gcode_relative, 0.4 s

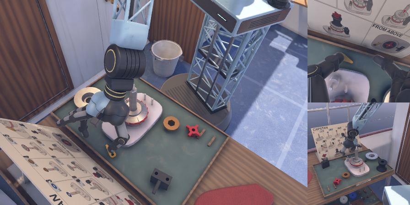R 781 363 77, 41 14 -90, 59 -79 15, 70, tips 0 -48 175, 30 124 157, 0 45 177, -30 125 157. Camera 820 709 699, -33 -51 -79, -88 47 7

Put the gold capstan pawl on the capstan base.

G91 G1 X0.7 Y3.9 Z-22.2 A0.0 B0.0 C0.0 S69.8
